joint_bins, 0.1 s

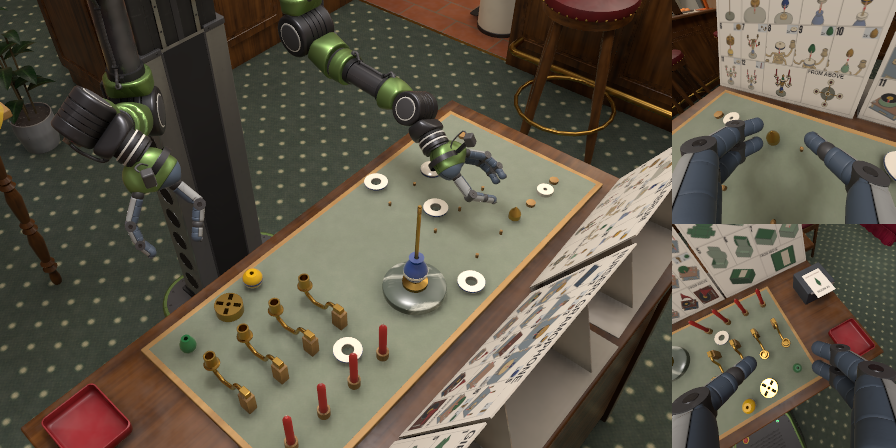R joints 41 -5 136 50 -104 85, 446 -396 306, 53 -23 -82, -40 -92 0, 60, tips 0 -39 145, 12 38 147, -12 38 147. L joints -2 0 88 28 -30 73, 659 234 119, 76 41 -51, 40 -91 -13, 44, tips 0 31 145, 12 -30 147, -12 -30 146. Torso joints 786. Base. Camera 1182 -725 1112, -50 48 -72, 72 70 -4

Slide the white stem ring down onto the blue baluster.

128 128 128 128 128 128 121 128 128 128 128 128 128 128 128 128 132 133 121 110 132 146 89 128 128 128 128 128 128 128 128 128 128 128 128 128
